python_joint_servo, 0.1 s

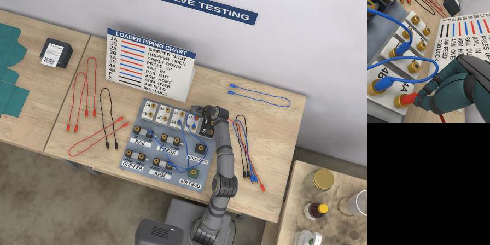R joints 8 37 28 75 19 51 -74, 563 188 88, 9 -2 -100, 26 97 1, 0, tips 14 30 105, 14 43 105, 6 37 56. Torso joints 495. Base. Camera -40 99 1957, 28 7 -96, 29 -96 2
arm.servo_j([0.140, 0.646, 0.483, 1.304, 0.326, 0.888, -1.299])
arm.gripper.move(0.000)
arm.move_thumb(0.014, 0.030, 0.105)
arm.move_index(0.014, 0.043, 0.105)
arm.move_middle(0.006, 0.037, 0.056)
torso.move(0.495)
base.move(0.000, 0.000, 0.000)

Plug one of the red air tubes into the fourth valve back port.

arm.servo_j([0.139, 0.659, 0.481, 1.309, 0.323, 0.881, -1.303])
arm.move_thumb(0.013, 0.039, 0.102)
arm.move_index(0.015, 0.035, 0.103)
arm.move_middle(0.006, 0.037, 0.057)
torso.move(0.494)
